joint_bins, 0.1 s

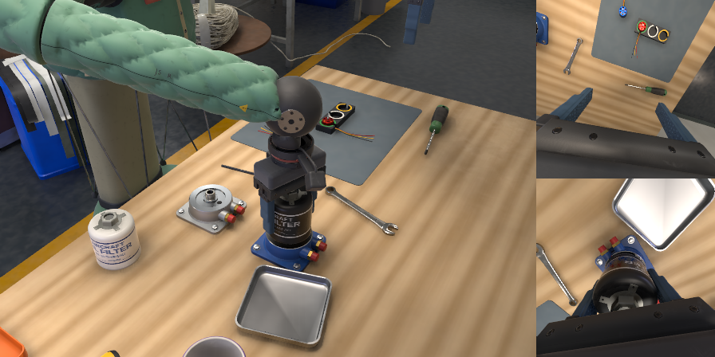R joints -56 122 42 93 107 -71 -129, 800 -530 72, 0 0 -100, -45 -89 0, 75. L joints 104 6 -89 65 101 -98 60, 886 -150 289, 0 0 -100, 0 100 0, 110. Torso joints 540. Camera 1061 -1095 624, -37 70 -61, 89 46 -1

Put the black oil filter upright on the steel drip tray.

132 130 122 129 131 130 103 150 128 128 128 128 128 128 128 255 128
